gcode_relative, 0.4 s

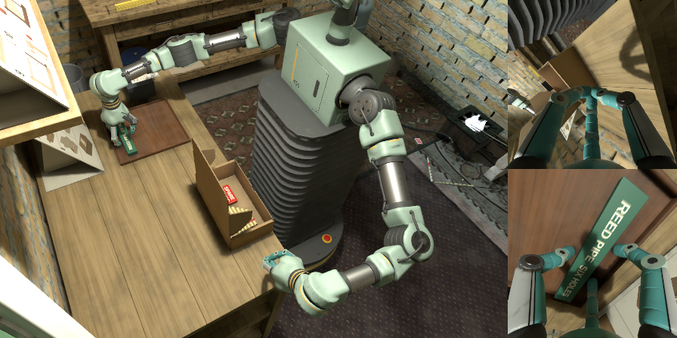R 641 -342 823, 0 0 -100, 100 0 0, 67, tips 0 -38 147, 37 22 147, -37 21 147. L 422 371 893, -2 -71 -71, 2 71 -71, 0, tips 0 6 146, 6 -5 147, -7 -5 147. Base. Camera 732 675 1860, -35 -50 -79, -87 49 7

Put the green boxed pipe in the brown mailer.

T1 G91 G1 X0.0 Y0.0 Z0.0 A0.0 B0.0 C0.0 S53.0
T1 M100 (thumb) 0.0 5.6 3.1
T1 M100 (index) -7.3 -4.0 0.0
T1 M100 (middle) 7.1 -3.7 0.4
T2 G91 G1 X0.0 Y0.0 Z0.0 A0.0 B0.0 C0.0 S0.3
